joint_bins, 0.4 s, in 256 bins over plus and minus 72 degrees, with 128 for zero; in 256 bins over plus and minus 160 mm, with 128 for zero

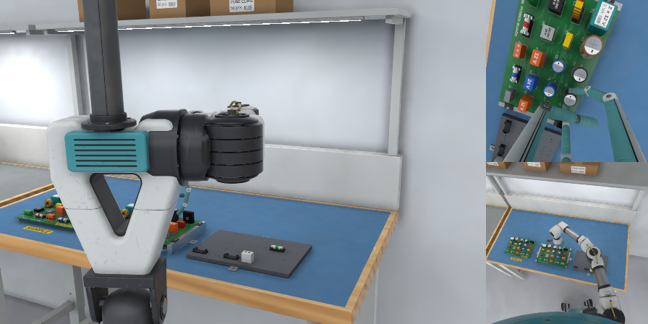R joints 88 1 -94 40 -87 86 -111, 658 72 68, -4 1 -100, 87 -50 -4, 50, tips 0 53 154, 19 9 202, -19 8 202. Torso joints 385. Base. Camera -784 -297 599, 97 9 -25, 9 -100 -2

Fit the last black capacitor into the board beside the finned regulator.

128 128 128 128 128 128 128 90 128 128 128 142 133 130 114 133 130 128 128 128 128
